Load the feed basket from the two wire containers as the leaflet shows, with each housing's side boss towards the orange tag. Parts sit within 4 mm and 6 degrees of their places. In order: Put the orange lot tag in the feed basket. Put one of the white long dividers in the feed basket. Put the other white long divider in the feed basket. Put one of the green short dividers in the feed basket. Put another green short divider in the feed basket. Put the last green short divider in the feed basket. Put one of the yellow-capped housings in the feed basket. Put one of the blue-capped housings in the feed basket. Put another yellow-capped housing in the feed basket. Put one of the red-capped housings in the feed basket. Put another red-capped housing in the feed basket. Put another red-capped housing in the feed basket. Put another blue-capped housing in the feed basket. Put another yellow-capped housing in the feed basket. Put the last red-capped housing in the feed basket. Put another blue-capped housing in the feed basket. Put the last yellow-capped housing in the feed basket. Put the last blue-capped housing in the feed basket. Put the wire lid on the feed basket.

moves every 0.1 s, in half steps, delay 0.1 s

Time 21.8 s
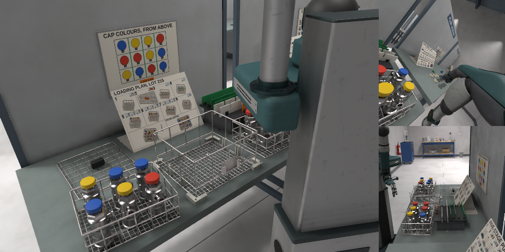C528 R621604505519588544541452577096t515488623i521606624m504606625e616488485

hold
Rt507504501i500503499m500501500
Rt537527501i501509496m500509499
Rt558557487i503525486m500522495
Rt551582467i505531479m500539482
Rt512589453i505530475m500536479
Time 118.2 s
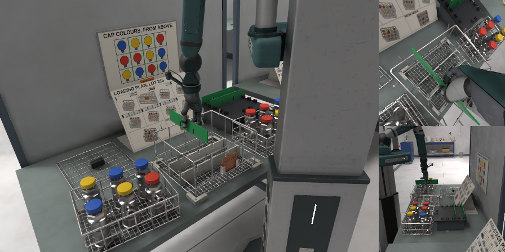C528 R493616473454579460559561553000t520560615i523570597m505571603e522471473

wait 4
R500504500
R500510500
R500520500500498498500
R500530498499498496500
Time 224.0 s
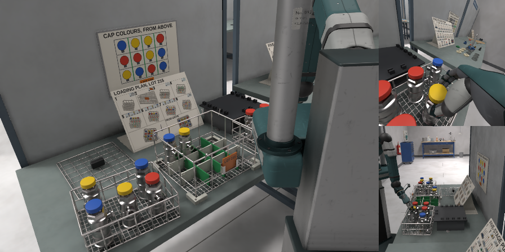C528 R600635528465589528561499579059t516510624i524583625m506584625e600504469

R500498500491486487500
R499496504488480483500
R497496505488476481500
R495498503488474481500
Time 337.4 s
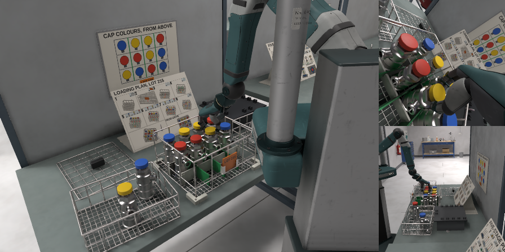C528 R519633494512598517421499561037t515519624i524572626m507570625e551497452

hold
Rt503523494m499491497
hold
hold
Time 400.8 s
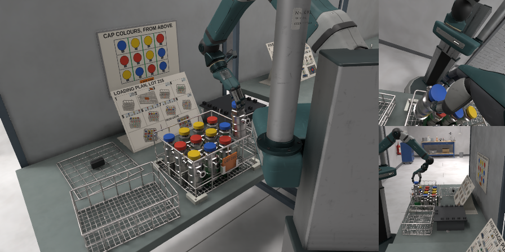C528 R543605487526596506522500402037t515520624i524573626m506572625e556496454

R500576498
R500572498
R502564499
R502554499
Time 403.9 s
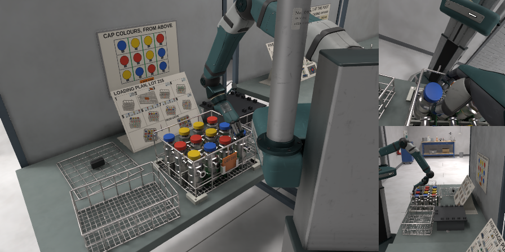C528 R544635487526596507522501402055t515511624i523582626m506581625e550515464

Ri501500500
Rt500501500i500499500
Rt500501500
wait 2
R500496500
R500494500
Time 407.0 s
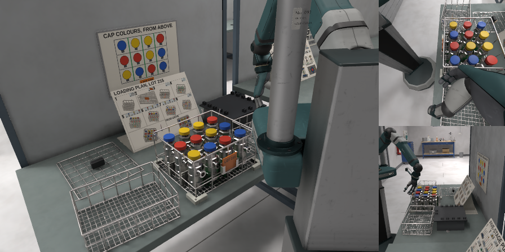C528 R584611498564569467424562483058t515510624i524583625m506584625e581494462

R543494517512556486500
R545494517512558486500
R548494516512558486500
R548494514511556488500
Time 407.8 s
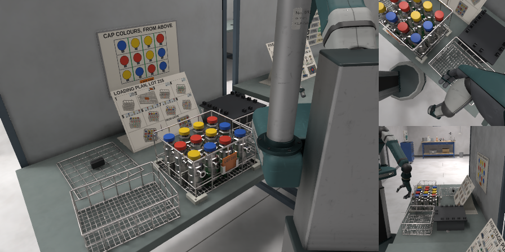C528 R606608503527568432460572556058t515510624i524583625m506584625e599492460

R549492512509558490500
R550492513508558492500
R550492513508558492500
R550492513510558492500
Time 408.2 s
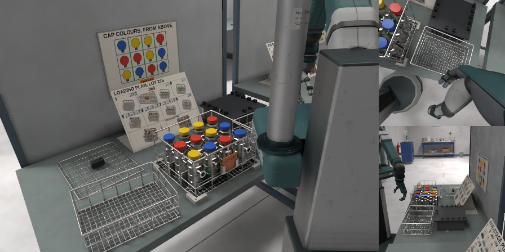C528 R616607506500571430494570571058t515510624i524583625m506584625e606491458

R551492511510560492500
R551492511510560492500
R549492510508558494500
R548494508508554494500
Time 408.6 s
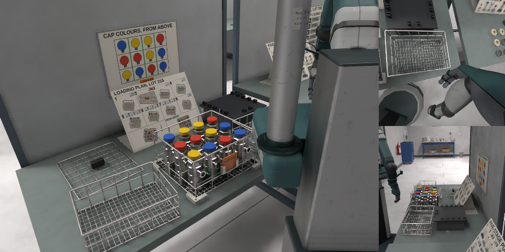C528 R627605509474576441531565570058t515510624i524583625m506584625e612489454

R542494506507546496500
R532496506507536498500
R517496504505522497500
R508498502502510499500
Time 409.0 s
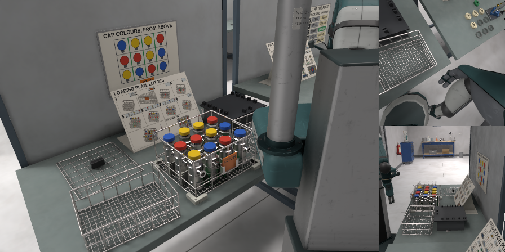C528 R633605510462579453550561562058t515510624i524583625m506584625e614489453

hold
hold
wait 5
Rt501500500i500501500
Rt518509501i501512499m500505501
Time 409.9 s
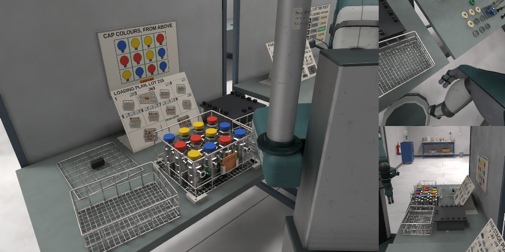C528 R634604511461580454552560561058t515510624i524583625m506584625e615488452

Rt545533492i502533493m500524501
Rt554556476i502549481m499549493
Rt535571459i501541479m498554484
Rt498568455i501527480m498544477
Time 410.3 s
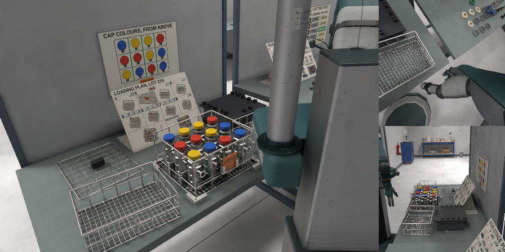C528 R634604511461580454552560561055t573560605i526630610m505629621e615488452

Rt483544469i501512488
Rt489517487i500505494
Rt498502498i499492506m500498501
Rt503497502i498469514m500477513
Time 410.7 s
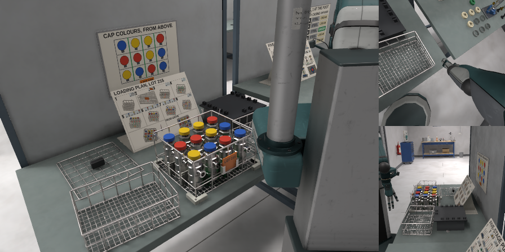C528 R634604511461580454552560561029t561601574i526639600m504651605e615488452

Rt503496504i497451509m500452514
Rt503496504i498451498m501444503
Ri499471494m501459496
hold
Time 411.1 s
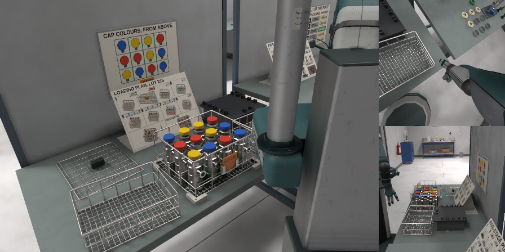C528 R634604511461580454552560561000t564597579i524584607m505592615e615488452

Rt500499501i500496498m500492496
hold
Ri499492494m500491493
hold
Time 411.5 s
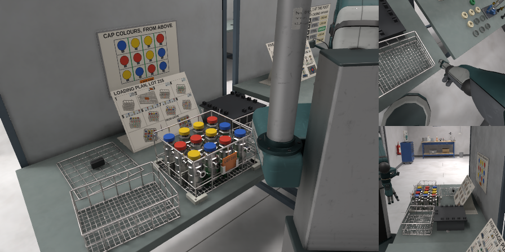C528 R634604511461580454552560561000t564596579i523580605m505584611e615488452

Rt498500500i499493496m500492496
Rt498501500i500494497m500493497
Rt497501500i500493496m500493496
Rt495502499m500494496
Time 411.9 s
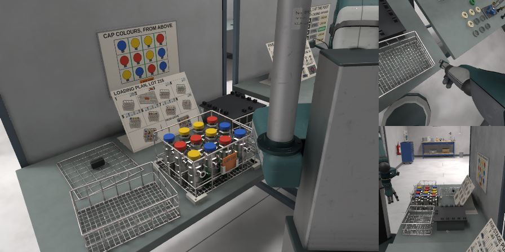C528 R634604511461580454552560561000t562597579i523570598m505573604e615488452

Rt502499500i500499500m500499500
Ri500501502
Rm500501502
Rt507491504
Rt503492504
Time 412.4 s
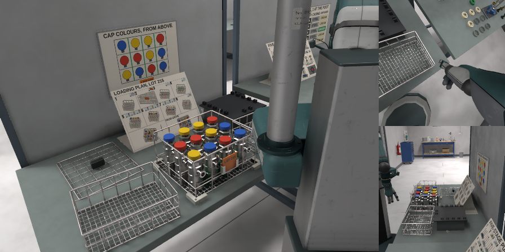C528 R634604511461580454552560561000t564596580i523569599m505571604e615488452

Rt504491504
Rt521476507
Rt525471506
Rt522469506
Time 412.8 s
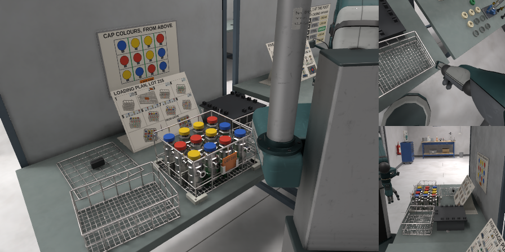C528 R634604511461580454552560561000t578579587i523569599m505571604e615488452

Rt511472506
Rt506475505
Rt502475507
Rt499475506
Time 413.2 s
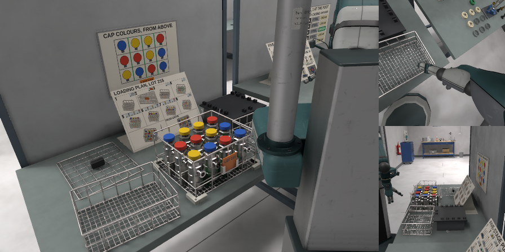C528 R634604511461580454552560561010t594544594i523569599m505571604e615488452

Rt499474504
Rt496477504
Rt496479503
Rt493476502 B500500501
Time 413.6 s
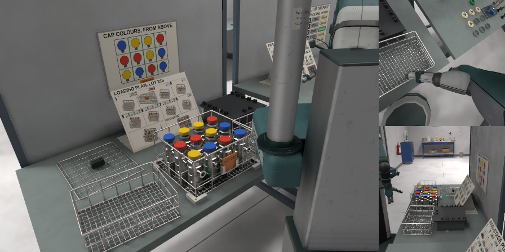C528 R634604511461580454552560561040t592515601i523569599m505571604e615488452

Rt492479502 B500500506
Rt489484504 B499500514
Rt487491506 B499500525
R498500500t486495508 B499500534
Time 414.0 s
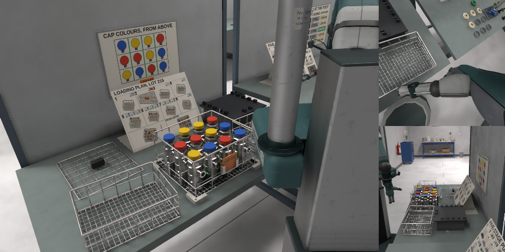C528 R630604511462580453550560562063t581492605i523569599m505571604e612488453

Rt484496508 B499500543
R498500500t483497508 B498500551
Rt483498507 B498500559
Rt484499506 B497500565
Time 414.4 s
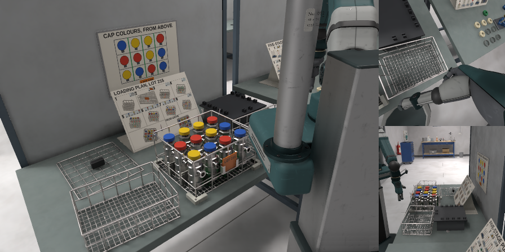C528 R614605515468580449542560568068t564487613i523569599m505571604e604488454

R498500501t484499505 B497500569
Rt484500504 B497500574
Rt485500503 B497500578
Rt484500502 B497500580
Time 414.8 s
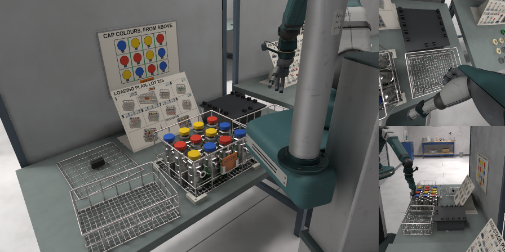C528 R582604515481580443525560576069t541486621i523569599m505571604e585488454

Rt483501502 B497500580
Rt482501501 B497500579
Rt486501501 B497500578
B497500575
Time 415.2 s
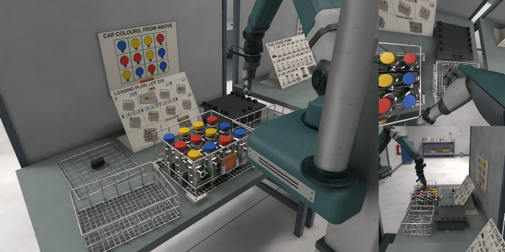C528 R554604510494580440508560579068t523487623i523569599m505571604e572488451

B497500571
B498500566
B498500560
R502500500 B498500552
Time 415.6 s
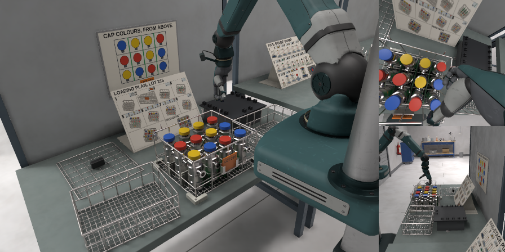C528 R525604496508580440489560579067t515488623i523569599m505571604e555488443

B498500544
B498500535
B499500527
R501500502 B500500517
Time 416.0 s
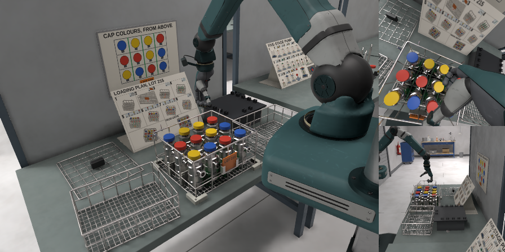C528 R511604486516580442479560577067t515487623i523569599m505571604e548488437

B500500508
B506500506
R502500500 B517500515
B531501527
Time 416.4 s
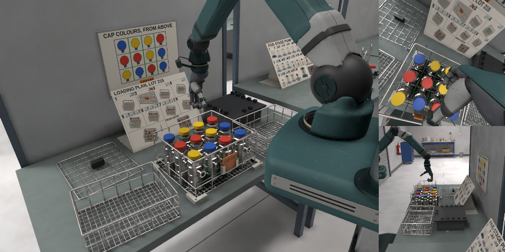C528 R508604484517580442477560577067t515487623i523569599m505571604e547488437

R493504502 B542501537
B552502544
R498500500 B558502551
B561503554
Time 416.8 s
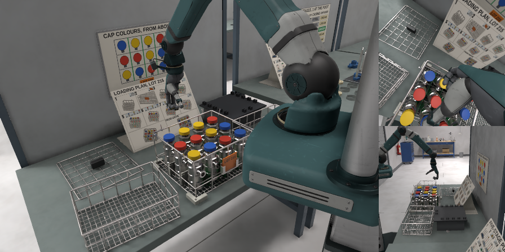C528 R478604484524580445467560573067t515487623i523569599m505571604e518488443

B561503554
R499500498 B557503551
B551502545
R502498499 B542501536
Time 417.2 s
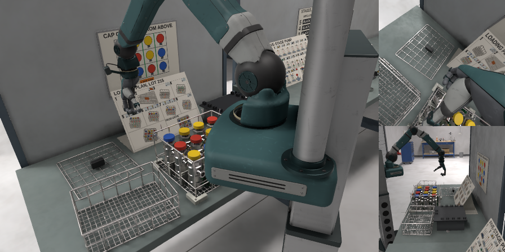C528 R440605479533580450456560567067t515487623i523569599m505571604e488488444

B530501527
B516500516
R506498501
hold
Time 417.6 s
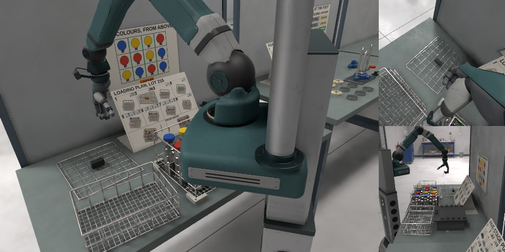C528 R425605475537580452452560564067t515487623i523569599m505571604e478488444

hold
hold
hold
hold
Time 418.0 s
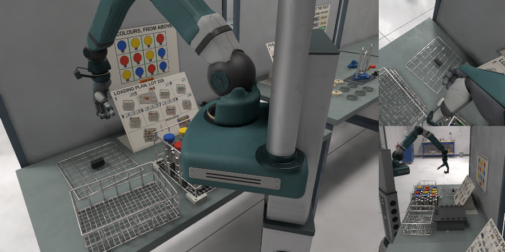C528 R425604475536580452452560564067t515487623i523569599m505571604e478488444

hold
hold
hold
Ri500502507m500501502
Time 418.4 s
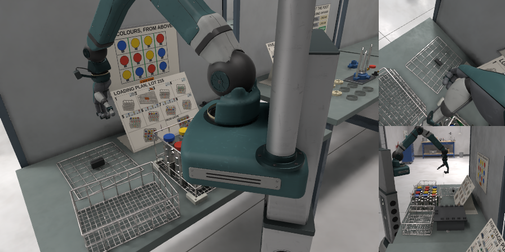C528 R425604475536580452452560564067t515487623i523569599m505571604e478488444

Ri500512520m500506508
Ri501527525m500519517
Ri501529517m501528517
Ri501523505m501527511
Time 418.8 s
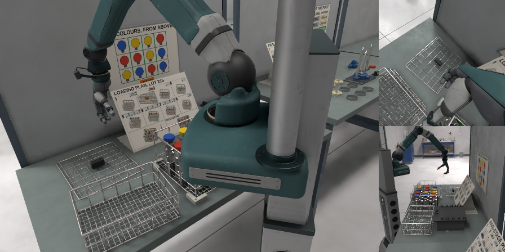C528 R425604475536580452452560564089t515487623i523595625m505589621e478488444

hold
Ri500505499m501508501
hold
hold
B497500498
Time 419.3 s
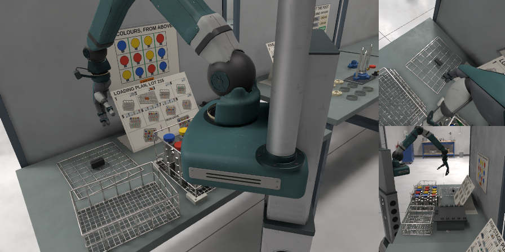C528 R426604475536580452452560564096t515488623i524606624m507606625e478488444

B487500491
B474500481
B461501471
R506496501 B451502464
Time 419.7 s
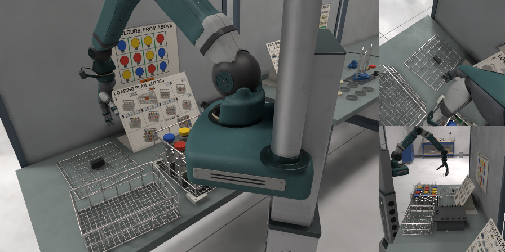C528 R435605477535580451454560565096t515488623i524606624m507606625e490488444

B443502460
B440502459
B439502457
B443502459
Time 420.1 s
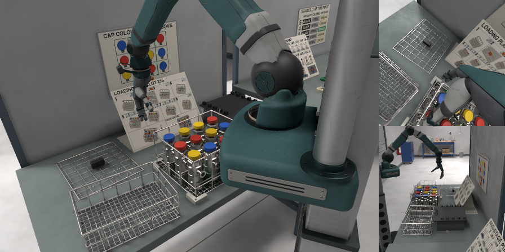C528 R469604481528580447462560570096t515488623i524606624m507606625e520488441

B449502464
R498502500 B458501471
B470501481
B484501489
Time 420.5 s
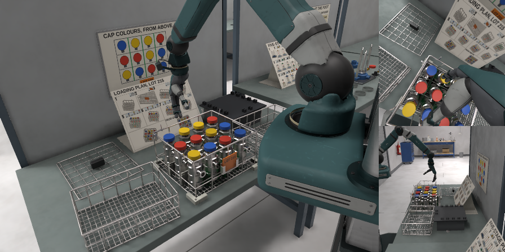C528 R497604480523580444470560574096t515488623i524606624m507606625e541488437

R494502500
hold
hold
hold
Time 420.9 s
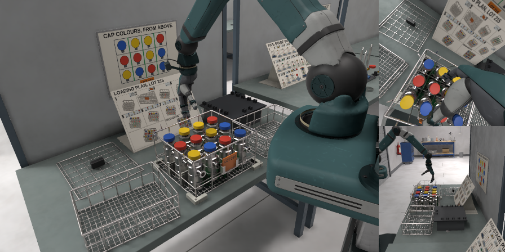C528 R499605480522580444471560574096t515488623i524606624m507606625e542488436

hold
hold
B500500500
hold
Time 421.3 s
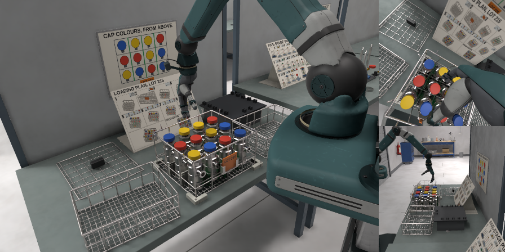C528 R499604480522580444471560574096t515488623i524606624m507606625e542488436

hold
hold
hold
hold
R510502500503498503500t500515501i500487501m500490500
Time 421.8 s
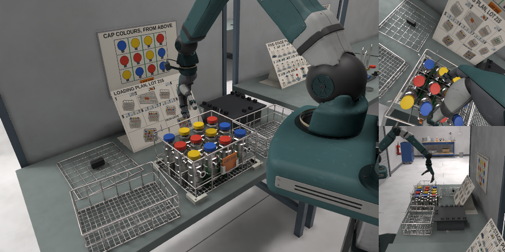C528 R499604480522580444471560574096t515488623i524606624m507606625e542488436

R524504504507498506500t500517501i500485501m500487500
R546508505514496510500t500516501i500486500m500488500
R566514508521494514500t500511500i500489500m500488500
R584518511527492515500i500494500m500489500
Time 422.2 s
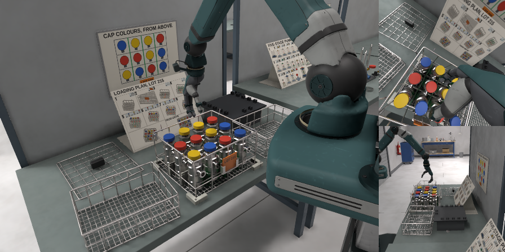C528 R508607482518587453464550579070t515506624i523589625m507592625e548484434

R594520511533492515500i500495500m500495500
R598520512536492511500t500501500i501500500
R600520513537494509500t500505500i500497500m500499500
R598524512538496505500t500501500i500499500m500497500
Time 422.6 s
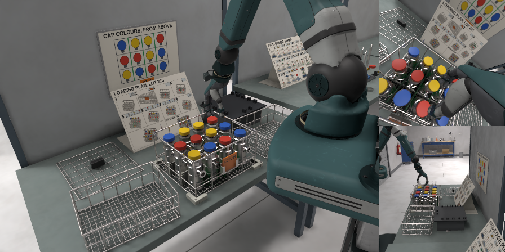C528 R528611485511597479456524587060t515510624i524585625m507586625e558478432

R594528513539496501500t500504500i500497500m500498500
R580538512533498500500t500498500i500499500m500498500
R560548509523500498500i500500501
R537554507515500498500i500501500
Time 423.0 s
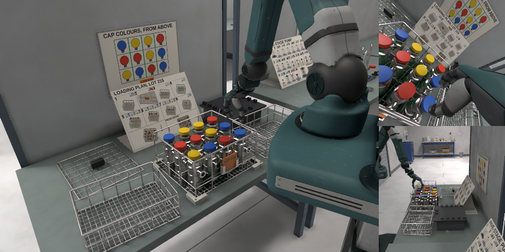C528 R544618487511599501455504589056t515512624i524583625m507584625e563479435

R519550505
R510534502502500499500
R504516499
hold
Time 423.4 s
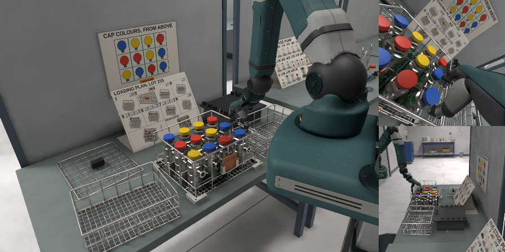C528 R547627488512599506455500589058t515510624i524584625m507583625e562488446

hold
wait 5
R500506502t500506500i500495500m500495500
R500512502
R500518502i500495500m500495500
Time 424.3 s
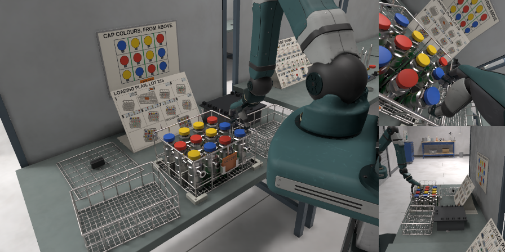C528 R547628488512599506455500589051t515514624i524580625m507580625e562489447

R502522500t500504500i500495500m500495500
R502526500t500504500i500495500m500495500
R500524502i500495500m500495500
R500516500t500504500i500495500m500495500
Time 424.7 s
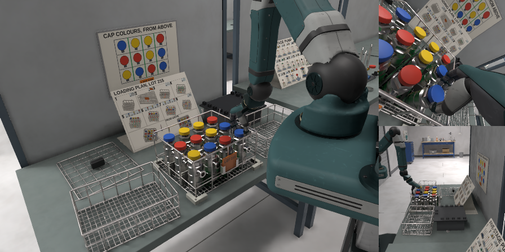C528 R547634489512599506455500589042t515518624i524575625m507574625e560493451

R500508500t500499500i499500500m500495500
Rt500501500i500499500m500499500
Rt501506499i500497499m500499499
Rt501509499i500496499m500498499
hold
